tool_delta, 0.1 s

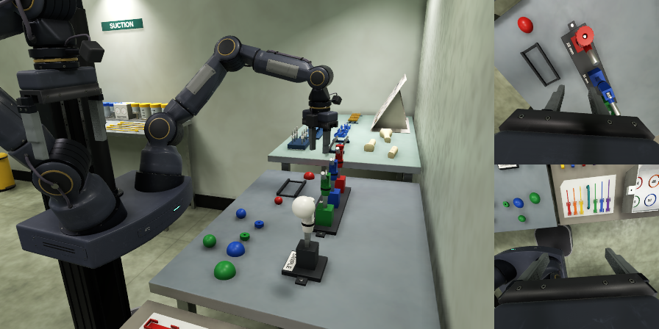R -301 135 568, 0 100 0, -39 0 -92, 110. L 220 309 1076, 1 100 0, 57 0 -82, 46. Base. Camera 1294, -1 31 95, 100 4 0

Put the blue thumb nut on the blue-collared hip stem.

R500500500500500500500 L450504517501499452500 B500500500
